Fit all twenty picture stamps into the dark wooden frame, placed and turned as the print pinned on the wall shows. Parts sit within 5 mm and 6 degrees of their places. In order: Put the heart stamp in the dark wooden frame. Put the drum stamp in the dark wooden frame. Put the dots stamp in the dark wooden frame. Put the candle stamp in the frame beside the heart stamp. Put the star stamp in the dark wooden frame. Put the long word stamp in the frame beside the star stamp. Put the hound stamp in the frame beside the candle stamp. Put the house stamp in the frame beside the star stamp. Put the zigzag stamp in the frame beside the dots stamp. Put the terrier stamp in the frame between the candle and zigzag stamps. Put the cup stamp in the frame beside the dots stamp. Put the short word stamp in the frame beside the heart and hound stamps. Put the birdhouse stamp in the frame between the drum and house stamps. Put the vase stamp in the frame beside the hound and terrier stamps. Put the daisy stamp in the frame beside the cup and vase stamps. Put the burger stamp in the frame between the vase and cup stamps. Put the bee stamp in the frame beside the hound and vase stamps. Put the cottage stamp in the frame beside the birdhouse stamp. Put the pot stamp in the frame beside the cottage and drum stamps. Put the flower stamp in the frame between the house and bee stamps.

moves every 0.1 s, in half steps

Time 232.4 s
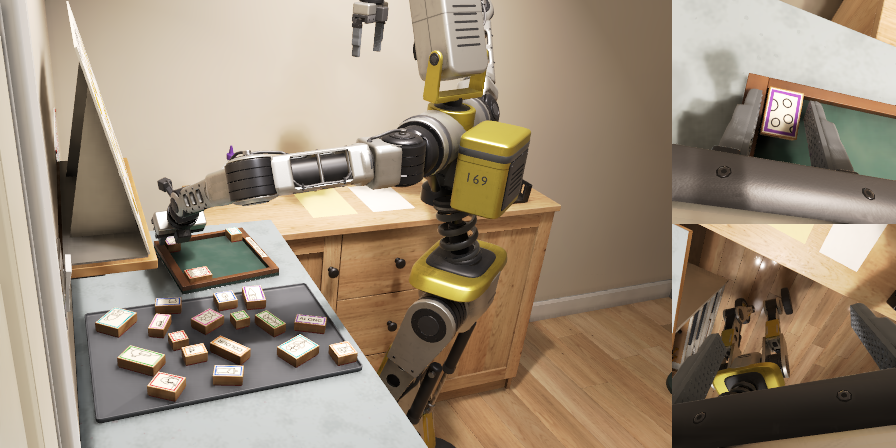C525 R529582692500600500551500586110e596552695 L416684601468574559588500548039e472610518

L500488500
L500474498
L505470487498498500500
Re500500498 L512472474494492499504e511468478
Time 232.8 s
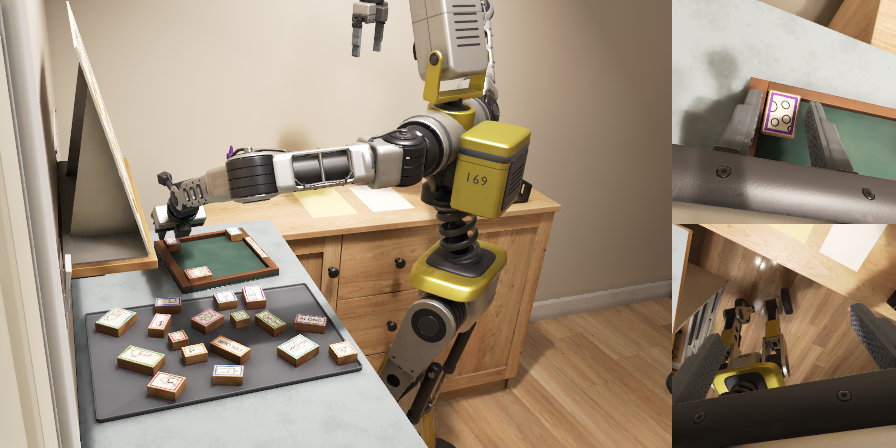C525 R529582692500600500551500586110e596552695 L416680600468574558587500549039e473607516

L524478446491484494500
L536484418488478491500e539488433
L545494395486474489500
L549500386485470486500
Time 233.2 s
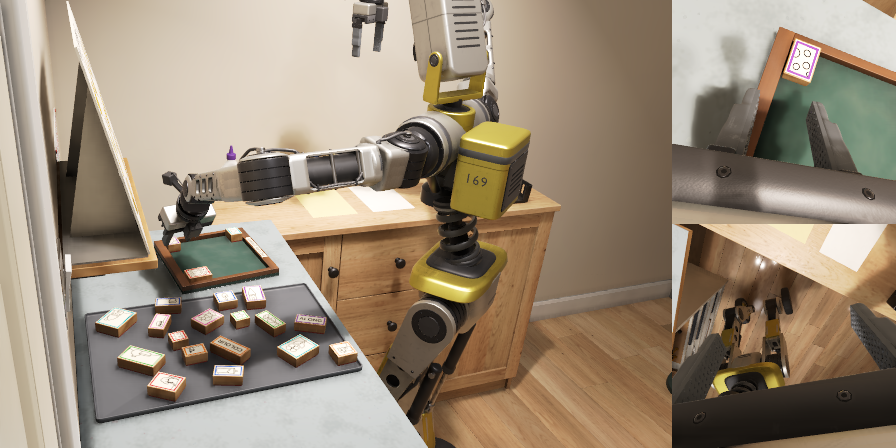C525 R529582692500600500551500586110e596552695 L423677583464581546579500562043e481604502

L552500384485468484500
L554500383485468484500
L552502382485468484500
L552502382487468483500
